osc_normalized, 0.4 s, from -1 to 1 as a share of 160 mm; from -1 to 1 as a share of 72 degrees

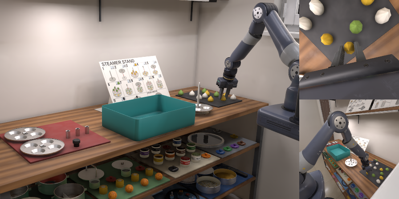R 599 -24 46, 31 -7 -95, -22 -98 0, 29. Base. Camera -911 1352 543, 84 -48 -26, -49 -87 3

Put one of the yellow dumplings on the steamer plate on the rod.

[-0.177, 0.194, 0.243, 0.000, 0.000, 0.000, 0.50, 0.000, 0.000, 0.000]
